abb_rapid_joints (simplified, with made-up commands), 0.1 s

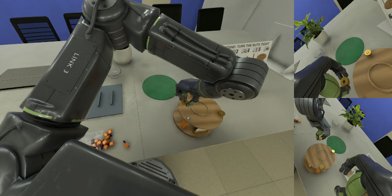R joints 129 67 -96 89 -55 90 152, 423 -320 345, -2 -2 -100, 51 86 -2, 36, tips 15 21 125, 23 72 125, 6 73 125, -10 40 66, -22 39 60. L joints 118 -1 -99 103 91 -103 136, 386 -40 188, -1 1 -100, -79 -61 0, 19, tips 16 -28 124, 24 -61 125, 5 -63 125, -10 -43 56, -22 -42 51. Torso joints 296. Base. Head 20 50. Camera 93 23 510, 60 22 -77, 34 -94 0
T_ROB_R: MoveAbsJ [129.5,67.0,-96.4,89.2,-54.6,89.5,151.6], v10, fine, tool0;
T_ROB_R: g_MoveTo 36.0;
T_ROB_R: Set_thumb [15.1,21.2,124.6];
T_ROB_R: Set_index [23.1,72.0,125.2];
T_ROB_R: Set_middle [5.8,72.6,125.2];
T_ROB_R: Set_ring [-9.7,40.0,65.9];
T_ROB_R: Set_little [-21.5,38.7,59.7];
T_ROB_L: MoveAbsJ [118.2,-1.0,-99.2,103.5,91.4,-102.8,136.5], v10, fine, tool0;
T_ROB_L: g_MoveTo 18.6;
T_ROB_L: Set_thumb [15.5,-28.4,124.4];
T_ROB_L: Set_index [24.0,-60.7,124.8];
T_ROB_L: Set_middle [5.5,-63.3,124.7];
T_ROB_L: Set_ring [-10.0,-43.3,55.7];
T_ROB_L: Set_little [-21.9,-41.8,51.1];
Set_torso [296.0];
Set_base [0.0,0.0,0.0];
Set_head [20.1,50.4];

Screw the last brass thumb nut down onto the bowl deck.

T_ROB_R: MoveAbsJ [129.5,66.9,-96.4,89.3,-54.6,89.5,151.7], v10, fine, tool0;
T_ROB_R: g_MoveTo 36.2;
T_ROB_R: Set_thumb [15.3,21.4,124.8];
T_ROB_R: Set_index [23.2,71.9,125.2];
T_ROB_R: Set_middle [5.8,72.7,125.2];
T_ROB_R: Set_ring [-9.7,40.0,65.0];
T_ROB_R: Set_little [-21.3,38.6,59.7];
T_ROB_L: MoveAbsJ [117.0,-6.6,-97.2,102.0,92.6,-104.0,140.4], v300, fine, tool0;
T_ROB_L: g_MoveTo 3.5;
T_ROB_L: Set_thumb [16.6,-44.6,120.0];
T_ROB_L: Set_index [22.8,-53.0,122.2];
T_ROB_L: Set_middle [5.4,-55.9,122.3];
T_ROB_L: Set_ring [-10.1,-43.5,55.4];
T_ROB_L: Set_little [-21.3,-41.0,51.3];
Set_base [-0.1,-0.3,0.0];
